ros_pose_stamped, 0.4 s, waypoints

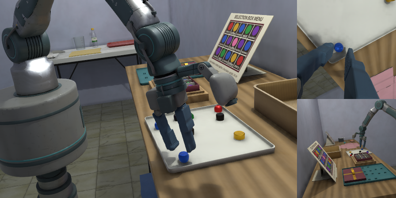R 298 -604 50, 12 -19 -97, 51 -83 23, 31. Base. Camera -7 -1086 376, 39 86 -33, 89 -44 -11
pose: {position: {x: 0.2976, y: -0.6039, z: 0.0502}, orientation: {x: 0.957, y: 0.268, z: 0.032, w: 0.110}}
gripper: {position: 0.0314}
base: {forward: 0.0000, left: 0.0000, turn_left: 0.000}

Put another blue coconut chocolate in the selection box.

pose: {position: {x: 0.2974, y: -0.6013, z: 0.0208}, orientation: {x: 0.957, y: 0.268, z: 0.032, w: 0.110}}
base: {forward: 0.0004, left: -0.0003, turn_left: 0.000}
